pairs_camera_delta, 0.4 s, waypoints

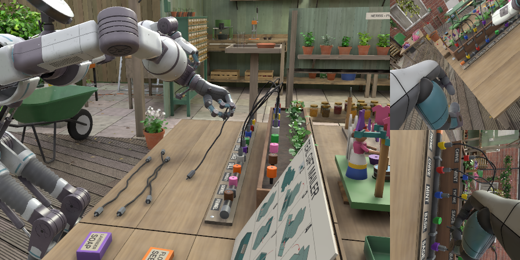R 118 -53 1473, 33 79 -52, 91 -13 39, 0, tips 24 43 133, 27 70 136, 9 55 82. L -36 -294 1934, 1 96 28, -92 -10 38, 10, tips 24 -37 133, 26 -80 135, 8 -54 93. Base. Camera 499, -1 -96 -28

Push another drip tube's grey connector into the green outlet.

R: position x=+50 y=+15 z=-11 rotation rx=-16.7 ry=-7.9 rz=-12.5 thumb thumb_x=+5 thumb_y=+22 thumb_z=-12 index index_x=+4 index_y=-21 index_z=-14 middle middle_x=+0 middle_y=+0 middle_z=-1 | L: position x=+0 y=+0 z=+0 grip=-1 thumb thumb_x=+0 thumb_y=+0 thumb_z=+0 index index_x=+0 index_y=+0 index_z=+0 middle middle_x=+0 middle_y=+0 middle_z=+0 | base forward=+0 left=+0 turn_left=+0.0
